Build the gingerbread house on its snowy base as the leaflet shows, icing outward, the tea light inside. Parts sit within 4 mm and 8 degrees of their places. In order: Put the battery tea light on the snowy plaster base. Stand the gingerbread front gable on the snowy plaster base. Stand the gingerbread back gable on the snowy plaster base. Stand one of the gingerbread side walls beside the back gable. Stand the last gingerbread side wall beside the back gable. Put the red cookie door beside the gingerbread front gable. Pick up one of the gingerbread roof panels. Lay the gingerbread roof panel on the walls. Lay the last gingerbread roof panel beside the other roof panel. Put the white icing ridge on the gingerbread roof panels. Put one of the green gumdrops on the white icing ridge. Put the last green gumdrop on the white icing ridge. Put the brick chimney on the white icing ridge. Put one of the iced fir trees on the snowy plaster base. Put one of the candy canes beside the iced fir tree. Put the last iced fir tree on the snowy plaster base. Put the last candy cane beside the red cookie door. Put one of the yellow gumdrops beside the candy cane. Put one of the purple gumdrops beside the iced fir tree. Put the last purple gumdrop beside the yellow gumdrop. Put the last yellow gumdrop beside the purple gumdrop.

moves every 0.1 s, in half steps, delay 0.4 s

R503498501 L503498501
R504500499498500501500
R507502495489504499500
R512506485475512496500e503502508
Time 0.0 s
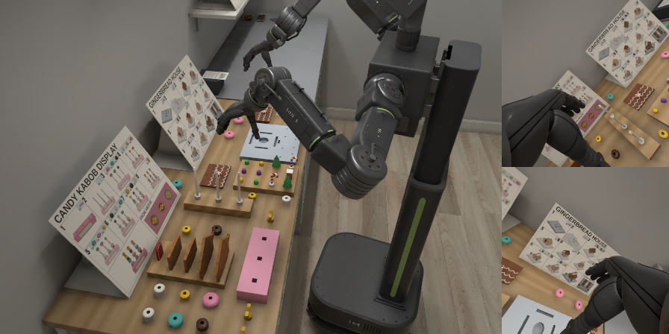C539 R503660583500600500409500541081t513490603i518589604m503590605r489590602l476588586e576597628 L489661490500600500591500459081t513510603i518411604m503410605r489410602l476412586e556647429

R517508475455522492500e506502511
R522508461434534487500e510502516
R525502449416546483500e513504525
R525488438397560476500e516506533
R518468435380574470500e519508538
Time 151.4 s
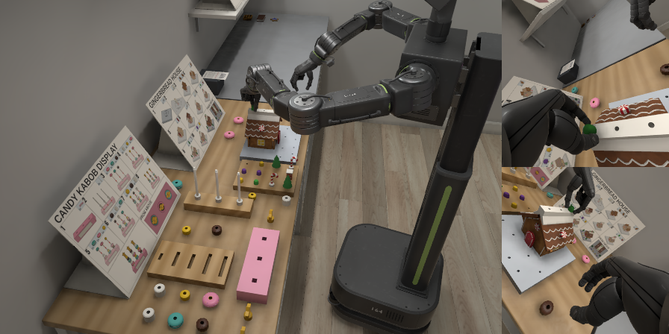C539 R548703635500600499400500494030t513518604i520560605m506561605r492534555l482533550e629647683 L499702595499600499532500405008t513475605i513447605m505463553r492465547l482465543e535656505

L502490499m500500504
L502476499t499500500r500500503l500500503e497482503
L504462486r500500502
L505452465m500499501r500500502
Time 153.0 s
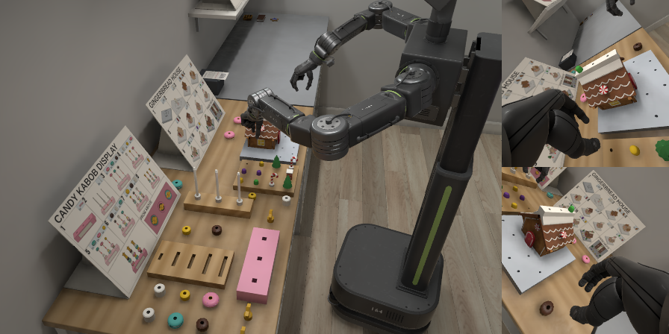C539 R548703634500600499400500494030t513518604i520560605m506561605r492534555l482533550e629647683 L500707553499600500532500405016t512481605i513442605m506464562r492466555l482467550e549654471

L502554470
L503530490
hold
hold
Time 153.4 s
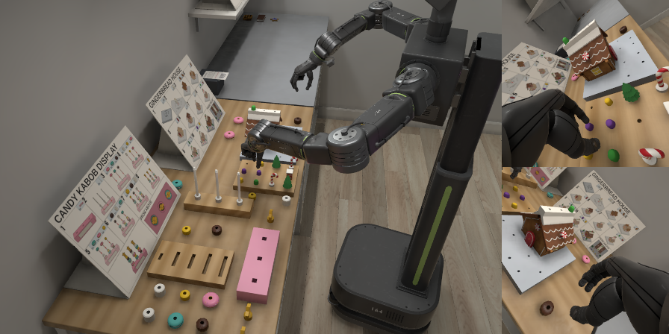C539 R548703634500600500400500494030t513518604i520560605m506561605r492534555l482533550e629647683 L500721531500600500531500405016t512481605i513442605m506464562r492466555l482467550e557656461

hold
hold
hold
hold
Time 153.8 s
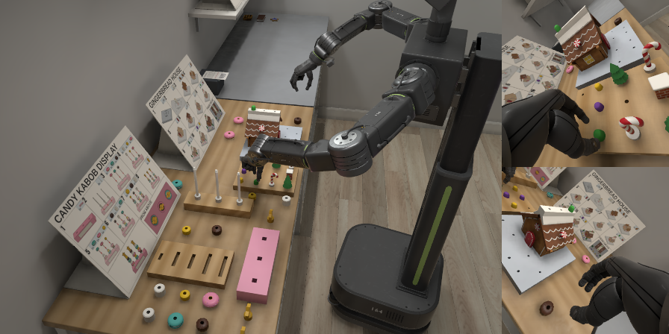C539 R548703634500600500400500494030t513518604i520560605m506561605r492534555l482533550e629647683 L500728527500600500531500405016t512481605i513442605m506464562r492466555l482467550e558657460

L501496502
hold
hold
L503498501
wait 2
L503508501
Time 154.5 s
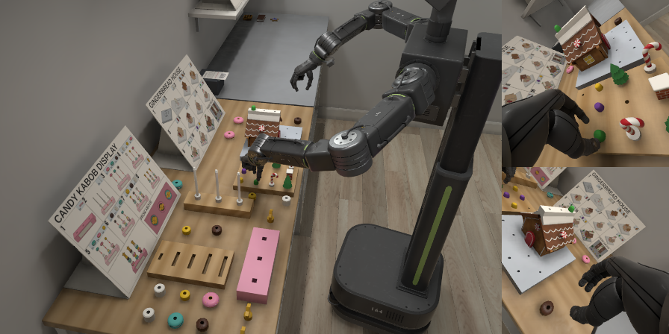C539 R548703634500600500400500494030t513518604i520560605m506561605r492534555l482533550e629647683 L500728528500600500531500405016t512481605i513442605m506464562r492466555l482467550e558657460

L502516499
L502524499
L502526499
L503526501
L502522499
L503514501
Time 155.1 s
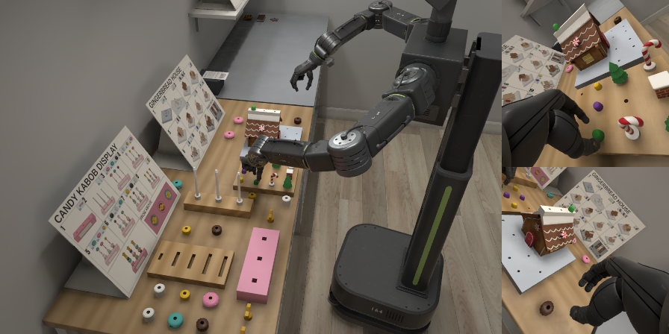C539 R548703634500600500400500494030t513518604i520560605m506561605r492534555l482533550e629647683 L500730528500600500531500405016t512481605i513442605m506464562r492466555l482467550e558658461

hold
hold
hold
L502498499t500496500i500503500
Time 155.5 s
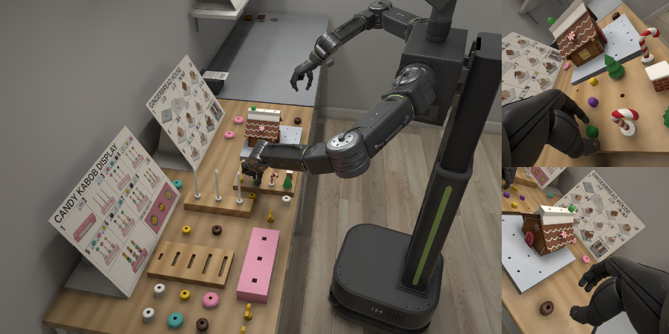C539 R548703634500600500400500494030t513518604i520560605m506561605r492534555l482533550e629647683 L500734527500600500531500405016t512481605i513442605m506464562r492466555l482467550e557660462

Lt500494500i500505500
Li500505500
Lt500495500i500506500
Lt500495500
Lt501496499i501505499
Lt501492497i501509497m500500498r500500498l501500499
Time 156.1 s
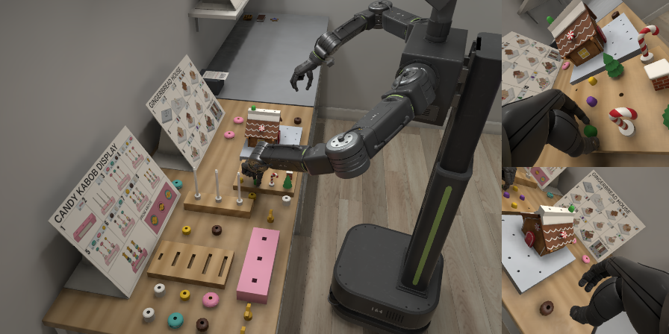C539 R548703634500600500400500494030t513518604i520560605m506561605r492534555l482533550e629647683 L500735528500600500531500405011t512477605i513444605m506464562r492466555l482467550e557660462

Lt501488496i502512496m500500497l501500498
Lt501490497i502509497r500500497
L503486501t501494498i501505498m500500497l500500498
L503472501t500496499i500504499r500500498l500500498
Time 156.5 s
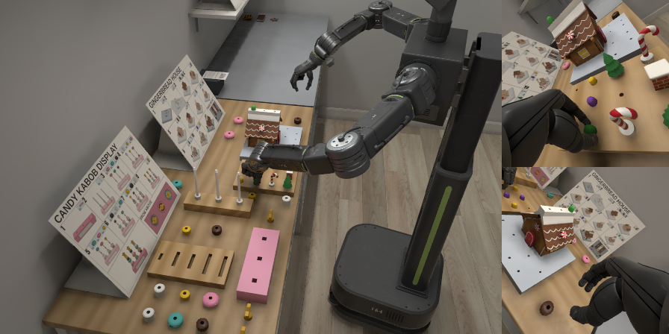C539 R548703634500600500400500494030t513518604i520560605m506561605r492534555l482533550e629647683 L500735528500600500531500405006t512474605i513447606m506464562r492466555l482467550e557660462

L503458503m500500497r500500498l500500498
L505452509r500499498l500499499
L510440530l500499499
L517428555
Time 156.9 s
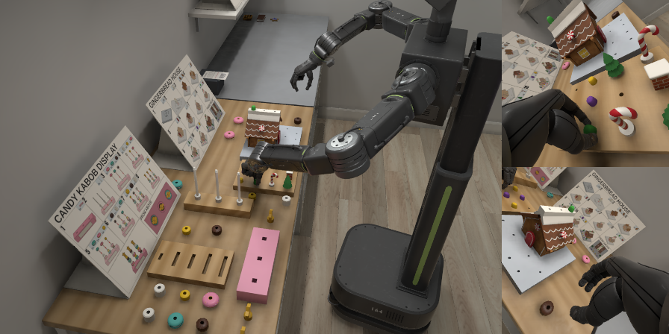C539 R548703634500600500400500494030t513518604i520560605m506561605r492534555l482533550e629647683 L500735528500600500531500405005t513473604i513448605m506464559r492466552l482467547e557660462

L526418586e480480515
L531414608t501494498i501505498
L535414621t501493498i501506498m500499499
L538418629t501492498i501507498r500499499l500500499
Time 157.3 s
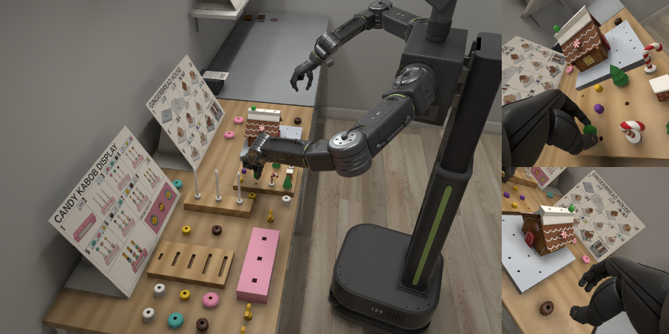C539 R548703634500600500400500494030t513518604i520560605m506561605r492534555l482533550e629647683 L500727529500600500532500405006t512474604i513448606m506463556r492466550l482466545e558657461

L539422631t501491498i501509497m500499498r500499498
L539426632i501510497l500499498
L542430634503498501500t501492498i501509497m500500498r499499498e445488585
L542434634t501493498i501507498e446486595
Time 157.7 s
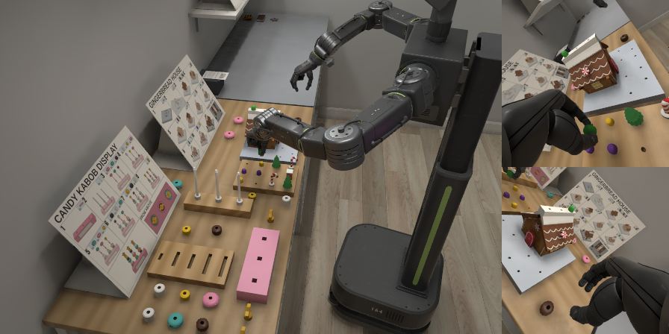C539 R548703634500600500400500494030t513518604i520560605m506561605r492534555l482533550e629647683 L505713546500600500531500405005t512473604i513448605m506463556r492466550l482466545e554655464

L541444632t501496499i501504499e449484604
L538458622m500500501r500501501l500501501
L529488590m500500502r500501502
L518516551t500494498i500506498
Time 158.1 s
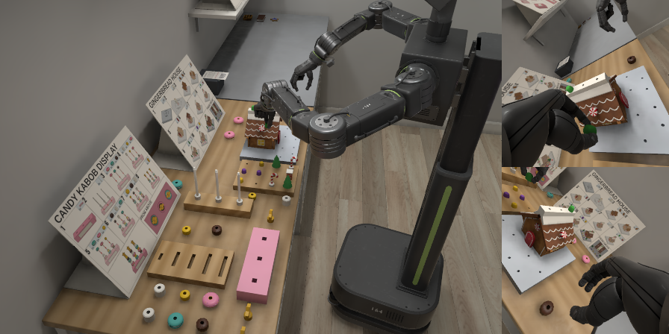C539 R548703634500600500400500494030t513518604i520560605m506561605r492534555l482533550e629647683 L511700568500600500532500405005t513473604i513449605m506462554r492464548l482465543e545654477

L507522519t501493498i501507498
L503514503t500496499i500504499
Ll501500501
Lm500500501
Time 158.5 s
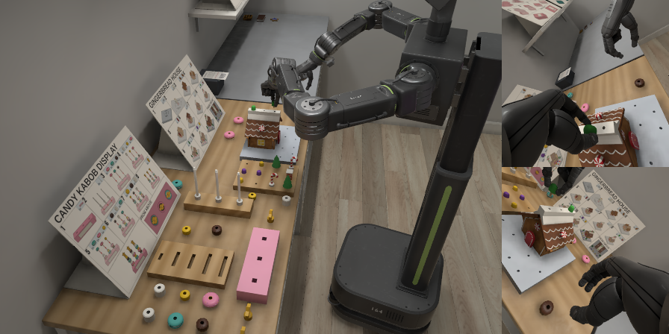C539 R548703635500600500400500494030t513518604i520560605m506561605r492534555l482533550e629647683 L518693589499600500532500405006t513474604i513448605m506462554r491465548l482466544e537652493

hold
hold
Lt501495499i501506499
L501500497
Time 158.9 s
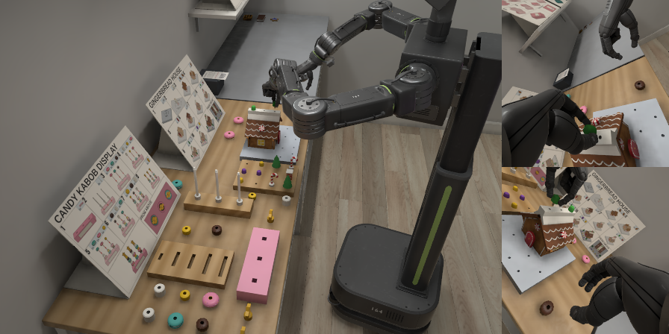C539 R548703634500600500400500494030t513518604i520560605m506561605r492534555l482533550e629647683 L518696592499600501532501405006t513474604i513448605m506462555r491465549l482466545e537653495

L503500497
hold
hold
hold
hold
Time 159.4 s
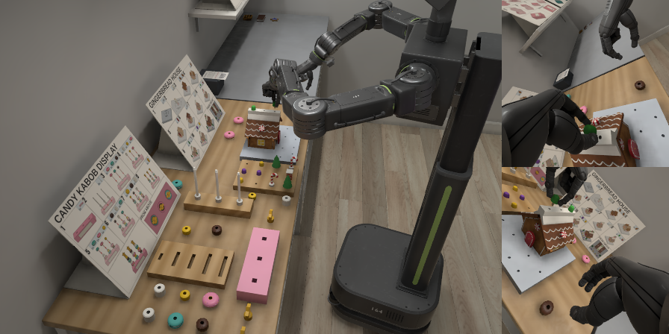C539 R548703634500600499400500494030t513518604i520560605m506561605r492534555l482533550e629647683 L518696592499600501532501405006t513474604i513448606m506463556r491465550l482466545e537653495

L501502497
L501506496497500499500
L501510496
L501512497
L502512499
L502510499
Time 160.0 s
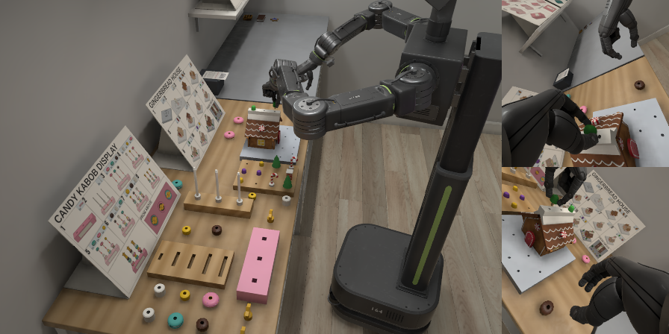C539 R548703634500600499400500494030t513518604i520560605m506561605r492534555l482533550e629647683 L519696592499600501532501405006t513474604i513449606m506462556r491465550l482466545e537653495

L502510499
L502510499
L502512499
L502512499
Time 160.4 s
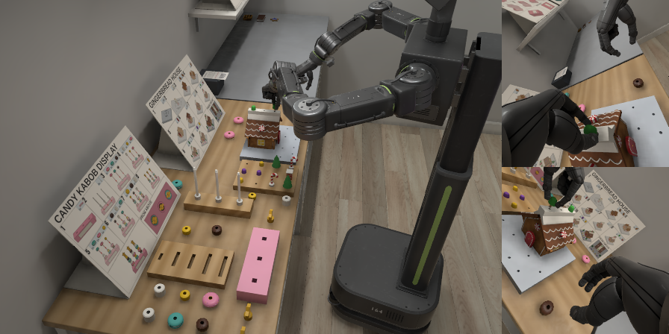C539 R548703634500600499400500494030t513518604i520560605m506561605r492534555l482533550e629647683 L518698591500600500532500405006t513474604i513449606m506462556r491465550l482466545e537654495

hold
hold
hold
hold
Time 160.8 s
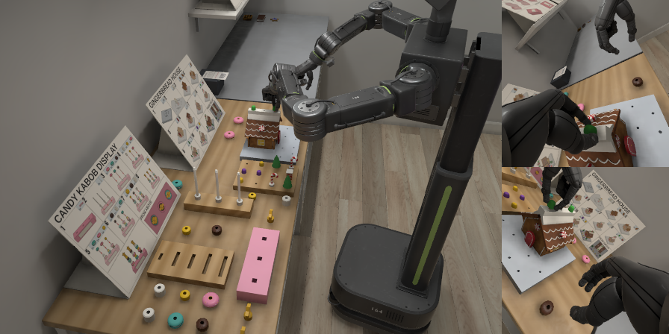C539 R548703634500600499400500494030t513518604i520560605m506561605r492534555l482533550e629647683 L518700591500600500532500405006t513474604i513449606m506462556r491465550l482466545e537655495

L501500497t500497499i500503499
L501502497t499500500i500501500
Lt500501500i500499500
Lt500502500i500498500
Lt501502500i500497500
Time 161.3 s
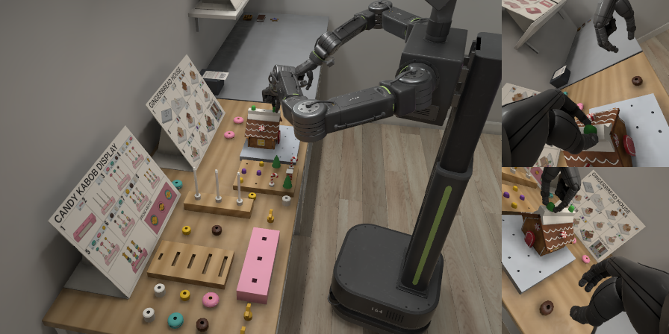C539 R548703634500600499400500494030t513518604i520560605m506561605r492534555l482533550e629647683 L518701591500600500532500405006t513474604i513448606m506462556r491465550l482466545e537656495

Lt501503500i500497500
Lt500504500i500494500m500500502r500500502l500500501
Li500496500r500502503l500501503
Ll500501503
L502496499m499501504r500501503l500501503
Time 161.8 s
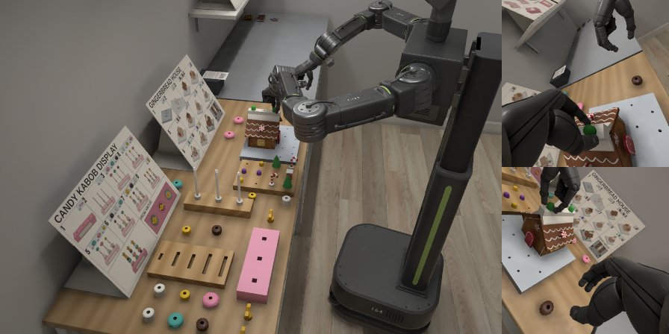C539 R548703634500600499400500494030t513518604i520560605m506561605r492534555l482533550e629647683 L518702591500600500532500405009t513476605i513446606m506462556r491465550l482466545e537656495

L502486499t500503500i500497500l501501502
L504472499l501500501
L506458485500492500500m500500502r500500501l500500501
L510448467500482500500r500500501l500500501
